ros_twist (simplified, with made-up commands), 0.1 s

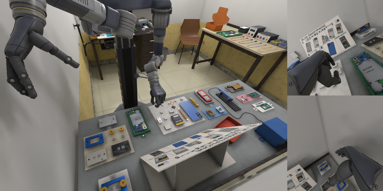R 613 -332 471, 38 43 -82, 58 -80 -15, 96, tips 15 -12 123, 21 106 124, 4 106 125, -13 107 122, -28 104 102. L 471 24 89, 34 -15 -93, -94 -5 -34, 9, tips 18 -30 106, 17 -65 108, 6 -44 74, -10 -40 66, -21 -39 59. Base. Camera 933 -218 654, -69 25 -68, 34 94 1

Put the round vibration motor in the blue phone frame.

right_twist: {linear: {x: 0.000, y: 0.000, z: 0.000}, angular: {x: 0.00, y: 0.00, z: 0.00}}
right_gripper: {position: 0.096}
right_thumb: {thumb_x: 0.000, thumb_y: 0.000, thumb_z: 0.000}
right_index: {index_x: 0.000, index_y: 0.000, index_z: 0.000}
right_middle: {middle_x: 0.000, middle_y: 0.000, middle_z: 0.000}
right_ring: {ring_x: 0.000, ring_y: 0.000, ring_z: 0.000}
right_little: {little_x: 0.000, little_y: 0.000, little_z: 0.000}
left_twist: {linear: {x: -0.047, y: 0.117, z: -0.007}, angular: {x: 0.05, y: 0.03, z: 0.09}}
left_gripper: {position: 0.008}
left_thumb: {thumb_x: -0.005, thumb_y: 0.019, thumb_z: -0.004}
left_index: {index_x: 0.001, index_y: 0.013, index_z: -0.009}
left_middle: {middle_x: 0.000, middle_y: 0.000, middle_z: 0.000}
left_ring: {ring_x: 0.000, ring_y: 0.000, ring_z: 0.000}
left_little: {little_x: 0.000, little_y: 0.000, little_z: 0.000}
cmd_vel: {linear: {x: 0.000, y: 0.000}, angular: {z: 0.00}}
